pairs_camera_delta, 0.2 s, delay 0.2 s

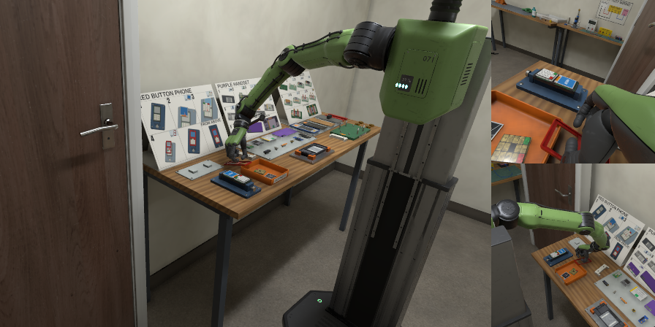R -23 -7 1367, 15 97 20, -60 25 -76, 9, tips 17 30 106, 18 64 108, 6 44 74, -10 40 66. Base. Camera 584, 10 -91 -40

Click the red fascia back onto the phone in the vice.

position x=-7 y=+3 z=-6 rotation rx=+0.7 ry=+0.0 rz=+0.2 grip=-7 thumb thumb_x=+0 thumb_y=+4 thumb_z=+0 index index_x=+0 index_y=-4 index_z=+0 middle middle_x=+0 middle_y=+0 middle_z=+1 ring ring_x=+0 ring_y=+0 ring_z=+1 | base forward=+0 left=+0 turn_left=+0.0
